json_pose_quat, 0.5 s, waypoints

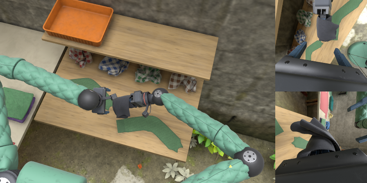R 627 -51 252, -24 90 -37, -27 30 91, 5. L 574 -2 349, 46 -16 -87, -88 -20 -42, 93. Base. Camera -19 -317 1705, 45 12 -89, 28 -96 1
{"right": {"position": [0.627, -0.051, 0.252], "rotation": [0.022, 0.185, -0.807, -0.560], "gripper": 0.005}, "left": {"position": [0.574, -0.002, 0.349], "rotation": [0.089, -0.739, 0.626, -0.234], "gripper": 0.093}, "base": [0.000, 0.000, 0.000]}

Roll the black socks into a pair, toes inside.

{"right": {"rotation": [0.023, 0.187, -0.808, -0.558], "gripper": 0.000}, "left": {"position": [0.583, -0.020, 0.284], "rotation": [0.123, -0.780, 0.522, -0.322]}}
